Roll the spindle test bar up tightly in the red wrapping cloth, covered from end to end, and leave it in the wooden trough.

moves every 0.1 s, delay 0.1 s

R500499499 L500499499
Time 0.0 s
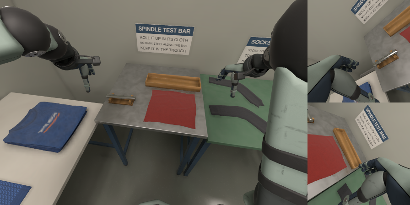C548 R571583346500600500481500598080t513490603i518589604m503590605r489590602e540510274 L446575343500600499518499402081t513510603i518411604m503411605r489410602e424514255

B503500495
B512500483
B524499466
B534499450
R501503505 L501503505 B541498439
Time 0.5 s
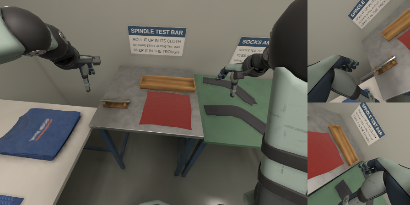C547 R571582348500600501481499598080t513490603i518589604m503590605r489590602e539511276 L446575344500600500518500402081t513510603i518411604m503411605r489410602e425514255

B546498433
B546497433
B543497436
B536498446
B528499459
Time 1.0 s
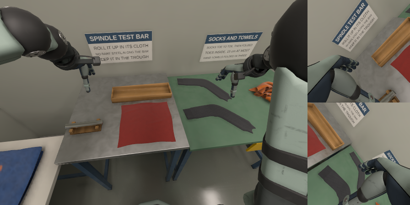C548 R571583346500600500481500598080t513490603i518589604m503590605r489590602e539510272 L446576343500600499518499402081t513510603i518411604m503411605r489410602e424514250

B517500476
hold
hold
hold
hold
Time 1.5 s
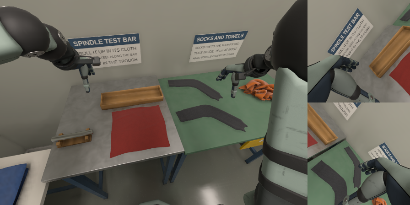C548 R571583346500600501481499598080t513490603i518589604m503590605r489590602e540510274 L446575343500600499518499402081t513510603i518411604m503411605r489410602e425514254

hold
hold
hold
hold
hold
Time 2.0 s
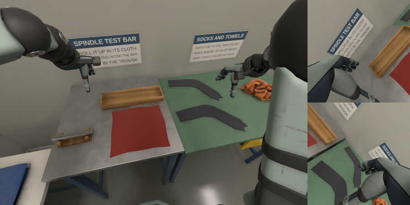C548 R571583346500600500481500598080t513490603i518589604m503590605r489590602e540510274 L446576343500600499518499402081t513510603i518411604m503411605r489410602e425514255

R481508506501487499500 L484514491t500498501i500502501m500503500r500503500
R463518516502475499500 L469530486500499500500t500494501i500506501m500506500r500506500
R454522521503469499500 L461537485500498500500t500491501i500509501m500509500r500509500
R454521520503469499500 L461536485i500505500m500510500r500510500
R455521518503469499500 L462535483501499500500t500495500i500504500m500505500r500505500
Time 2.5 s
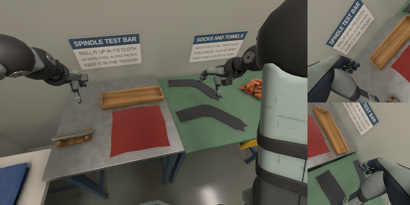C548 R556590353501600503448498586080t513490603i518589604m503590605r489590602e541513280 L434587338500600499520499402072t513503605i518419606m503418605r490417602e416517252

R456520518503469499500 L463534481501498500500t500499500i500501500m500501500r500504500
R457520518503470499500 L464534481t500488501i500507501m500502500
R457521518503470499500 L464534483500499500500t500498500i500501500m500502500r500501500
R456521519503469499500 L467536486500499500500t500497500i500501500m500501500
R457521520503469499500 L473537488500499500500t501484499i500509500m500506500e477525496
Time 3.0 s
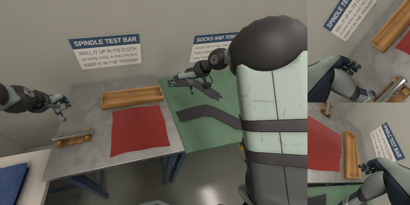C548 R532602364500600509410497544080t513490603i518589604m503590605r489590602e543524295 L414606329500600500522500402060t513495605i518423606m503423605r490423602e399527246

R458522519503469499500 L483537492500499500500t500502500i500501500m500501500
R459521518503470499500e516548532 L492535495
R466516515502476500500e518548526 L498527497
R475511511502483500500e516545522 L501519498
R478510508502484500500e511550517 L502516498m500499500
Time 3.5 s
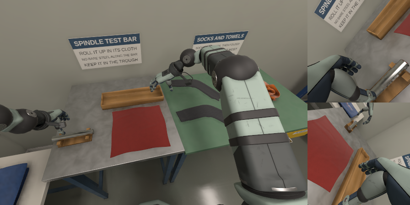C548 R511612373497599512400498494080t513490603i518589604m503590605r489590602e549546310 L407624326500600500523500403060t513497605i518424606m503424605r490423602e392537246

R481508507502486500500 L501515498
R491504505502492500500 L500509499
hold
L501499499
hold
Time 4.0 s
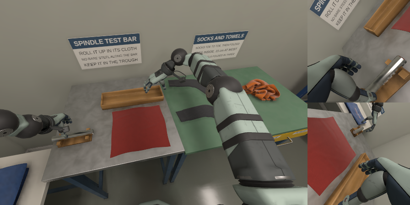C548 R505615376496599513403499478080t513490603i518589604m503590605r489590602e552564316 L407629326500600500523500403062t513498605i518424606m503423605r490423602e391540248

hold
R500500498
hold
L502498499
hold
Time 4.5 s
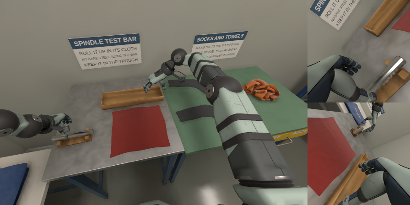C548 R504615377496599514403499478080t513490603i518589604m503590605r489590602e552564316 L407629326500600500523500403062t513498605i518424606m503423605r490423602e391540248

hold
hold
hold
L501512499t500499500i500502500m500504500r500504500
L501523500t500497500i500503500m500505500r500505500
L501527500500500501500m500505500r500505500
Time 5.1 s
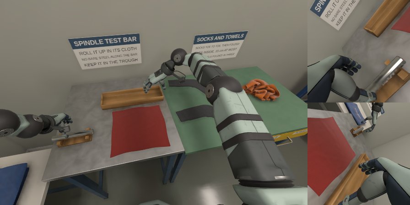C548 R504615377495599514403499478080t513490603i518589604m503590605r489590602e552564316 L408631326500600500523500403061t513498605i518424606m503424605r490423602e391541249

L500523500i500503500m500505500r500505500
L500518499t500497500i500503500m500505500r500505500
L501513498i500503500m500505500r500505500
L501507498i500503500m500505500r500505500
Lt500497500i500504500m500505500r500505500
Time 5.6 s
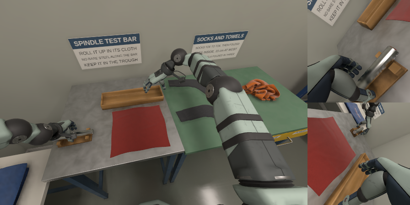C548 R504615377495599514403499478080t513490603i518589604m503590605r489590602e552564316 L408642327499600500523500403051t513494605i518429606m504432605r490431602e390546255

L501500499i500504500m500505500r500505500
Lt500497500i500504500m500505500r500505500
Lt500497500i500505500m500505500r500505500
Lt500496500i500505500m500505500r500505500
L500500499t500496500i500506500m500505500r500505500
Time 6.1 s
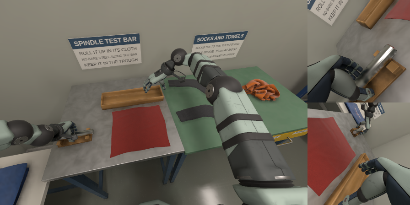C548 R504615377495599514403499478080t513490603i518589604m503590605r489590602e552564316 L408643326500600500523500403040t513490605i518435606m504440605r490439602e390547255

Lt500495500i500506500m500505500r500505500
L501500499t500495500i500507500m500505500r500505500
L501500499t500494500i500507500m500505500r500505500
Lt500494500i500507500m500505500r500505500
Lt500493500i500507500m500505500r500505500
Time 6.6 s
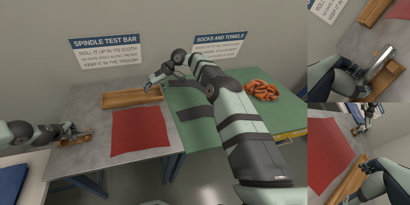C548 R504615377495599514403499478080t513490603i518589604m503590605r489590602e552564316 L408644326500600500523500403025t513483605i518444606m504447605r490446602e390547255

Lt500493500i500507500m500500499r500500499
Lt500498499i500507499r500499499
R501500497t500502501i500498501m500498500r500498500 L501497499t500489497i500506497m500504498r500502499
R501505497t500505501i500495501m500495500r500495500 L501487499t501481495i499510496m500508498r500502499
R502511497t500508501i500492501m500492500r500492500 L503475500500501500500t502474491i499513494m500509497r500503499
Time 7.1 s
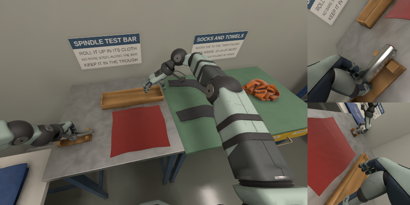C548 R504615377495599514403499478080t513490603i518589604m503589605r489589602e552564316 L408644326500600500523500403019t513481605i518450606m504448605r489447602e390547255

R502513496499500501500t500510500i500490500m500490500r500490500 L511466504r500503499
R503512496t500510500i500490500m500489500r500489500 L522466507i499515494e512483505
R503511497t500511500i500490500m500489500r500489500 L536477513500501500500m501509497e521486521
R502511498t500511500i500490500m500489500r500489500 L547489518t501477492e531489535
R502510498t500512500i500489500m500489500r500489500 L552497520500501500500
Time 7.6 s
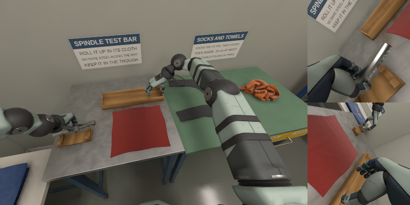C548 R505621376495599513403498478058t513504604i518574605m503575605r490575602e552567317 L416632330500600500522500402016t514478604i516449606m503449606r489449602e396539257

R502507498t500511500i500489500m500488500r500489500 L553498520501502500500
R501506497t500510500i500490500m500489500r500490500 L553497518
R500506496t500504500i500495500m500495500r500495500 L553497518500502500500
R501506496t500503500i500496500m500496500r500496500 L552497518t499477492i501516494m500509496
R501506496t500499500i500499500m500499500 L552498519500502500500
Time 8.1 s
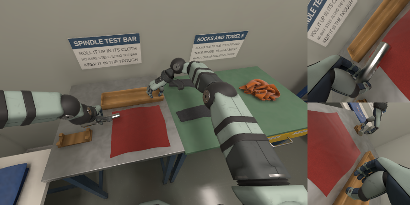C548 R504626376495599512403498478027t513519605i518559605m503559605r490559602e552570316 L443632340500600500519500402016t514478604i516449606m504450606r489449602e416536275

R501506496t501510498i500493499m500496499 L553497519
R500506496t500501500i500499500m500499500 L551497519501501500500e540512521
R500506496t500504499i500498499m500498499 L551498518501501499500
R500506496t499498500i500503500m500501500 L546501517500502499500
R500506496t500499500i500502500 L534510512
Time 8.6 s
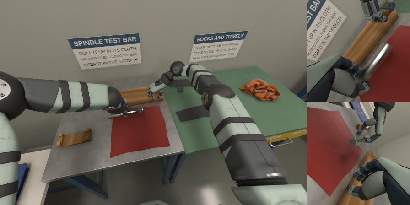C548 R504630376495599513403497478020t513523604i518555605m503556605r490557602e551572316 L471632351500600500516500401016t513478605i519450606m503450606r489449602e438540287

R500506496 L519519506
R499506496t500499501 L506524501
R499505496 L500521500
R499503496 L498512498
L499502498
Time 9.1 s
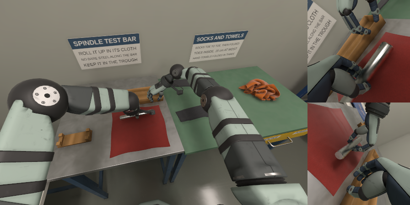C548 R504634376495599512403498478023t513521604i518557605m503557605r490557602e551574316 L481643355500600499515499401016t513478605i519450606m503450606r489448602e448549292

hold
hold
hold
hold
L498497498
L498496498
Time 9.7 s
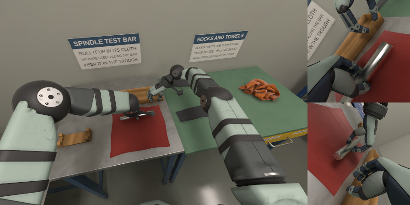C548 R504634376495599513403497478023t513521605i518557605m503557605r490557602e551574316 L481644355500600500515499401016t513478605i519450606m503450606r489448602e448550292

L498496498
hold
hold
Lt499476492m501510495r501502500
hold
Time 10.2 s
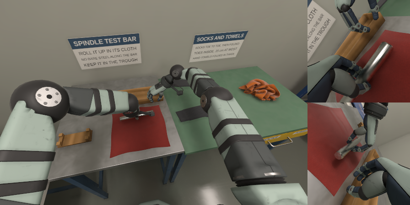C548 R504634376495599512403497478023t513521605i518557605m503557605r490557602e551574316 L481644355500600500515500401016t513478605i519450606m503450606r489448602e447550292

L500499497500501500500
L501501495
L501502494500502500500r500504499
L501501495
L500501497500501500500
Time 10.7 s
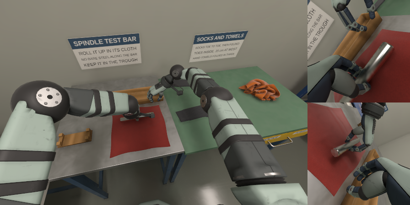C548 R504634376495599512403497478023t513521605i518557605m503557605r490557602e551574316 L481645353500600499513499401016t513479605i519450606m504450606r490448603e447550292

L500502498500501500500
L500503498
L499503498
L499503498
L499503498
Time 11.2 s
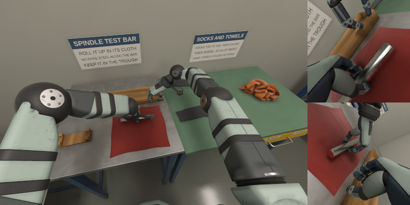C548 R504634376495599512403497478023t513521605i518557605m503557605r490557602e551574316 L481648353500600499512499401016t513479605i519450606m504450606r490448603e447552293

L500503498t502474491m499509496
L500497498
hold
hold
L499497499
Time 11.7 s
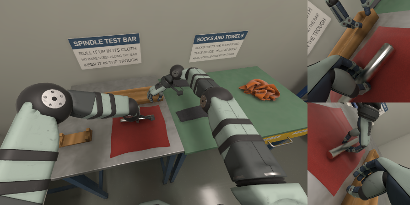C548 R504634376495599512403497478023t513521605i518557605m503557605r490557602e551575316 L481649353500600499512499401016t513479605i519451606m503450606r490449602e447552293

hold
hold
L499495499
L500494499
L500494498
hold
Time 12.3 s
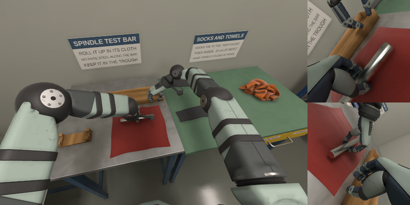C548 R504634376495599512403497478023t513521605i518557605m503557605r490557602e551574316 L481648353500600499512499401016t513479605i519451606m503450606r490449602e447552293

hold
hold
L499499499t501480494i498511496m501507497
Lt500493499i499504499m500502499r500501500
Lt500501500i501500500m500499500r500499500
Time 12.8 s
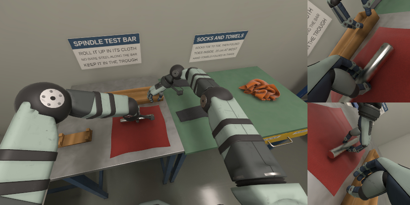C548 R504634376495599513403497478023t513521605i518557605m503557605r490557602e551574316 L481648353500600499512499401016t513479605i518450606m503450606r490449602e447552293

Li501500500
Li501500500m500499500r500498500
Lt500499499i500500499
Lt500501499i500498499m500498499r500497500
Lt500504499i499493499m500492499r500493500
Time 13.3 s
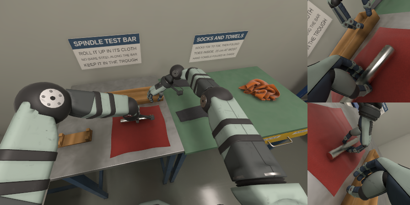C548 R504634376495599513403497478023t513521605i518557605m503557605r490557602e551574317 L481648353500600500512500401023t513483605i519447606m503448606r490447603e447552293

Lt500506499i499487498m500488499r500490500
Lt500508500i499487500m500487500r500490500
Lr500491500
Lt500502500
Lt500499500
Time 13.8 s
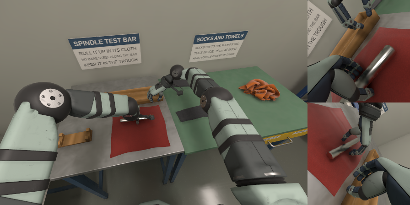C548 R504634376495599513403497478023t513521605i518557605m503557605r490557602e551575317 L481648353500600499512499401045t513491604i518433605m503434605r490434603e447552293

Lt500498500
L500497499
L500489499m501500500
L499480499501501500500
L496476499501506501500
L491477501501513501500
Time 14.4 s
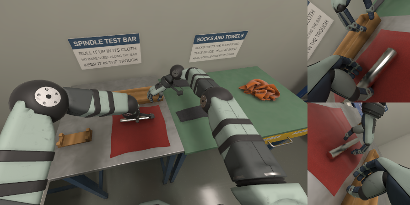C548 R504634376495599513403497478023t513521605i518557605m503557605r490557602e551575317 L481644353500600500511500401044t513489604i518433606m503433605r489433603e446549292

L483484504502521501500
L478492506502528502500
L476496507502532503500
L476496507503533502500
L476497507503533502500
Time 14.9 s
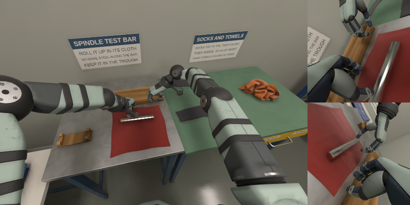C548 R504634376495599513403498478023t513521605i518557605m503557605r490557602e551575317 L473637356497600503471502404044t513489604i518433606m504433605r490433603e433543287

L476497506502532503500
L477497507502532503500
L477497507503532502500
L476498507503533502500
L476497507502533503500
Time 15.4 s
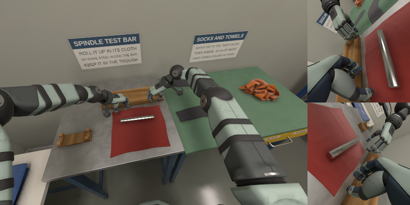C548 R504634376495599513403498478023t513521605i518557605m503557605r490557602e551575317 L460635361497600509422504438044t513489604i518433606m504433605r490433603e422548286

L477497506502532503500
L479497505502530502500
L486499502501519501500
hold
hold
